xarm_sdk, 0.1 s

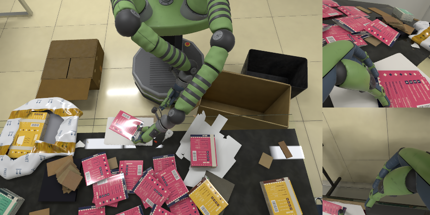R 625 -32 7, 76 -64 -14, -11 9 -99, 12, tips 16 21 147, 15 62 143, 6 34 81. L 764 -163 15, -31 -64 -70, -90 43 1, 28, tips 17 -10 146, 16 -72 143, 6 -33 80. Camera 1098 14 1035, -42 -5 -91, 0 100 -5
right.set_servo_cartesian([624.5, -32.4, 7.2, -98.1, -0.2, -129.9])
right.set_gripper_position(86)
right.move_thumb(16.3, 21.4, 146.6)
right.move_index(15.3, 62.2, 143.5)
right.move_middle(5.9, 34.3, 81.4)
left.set_servo_cartesian([763.7, -162.6, 14.7, 179.1, -45.3, -114.7])
left.set_gripper_position(200)
left.move_thumb(16.9, -9.9, 146.2)
left.move_index(15.6, -72.3, 143.4)
left.move_middle(6.4, -33.2, 80.0)

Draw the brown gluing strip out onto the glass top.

right.set_servo_cartesian([624.6, -32.3, 7.5, -98.1, -0.2, -129.9])
right.set_gripper_position(75)
right.move_thumb(14.9, 19.7, 146.2)
right.move_index(15.2, 62.4, 143.5)
right.move_middle(5.9, 33.6, 82.0)
left.set_servo_cartesian([746.5, -165.3, 8.7, 178.6, -45.1, -114.6])
left.set_gripper_position(209)
left.move_thumb(11.8, -7.8, 145.2)
left.move_index(15.1, -72.9, 144.0)
left.move_middle(6.1, -33.9, 80.3)
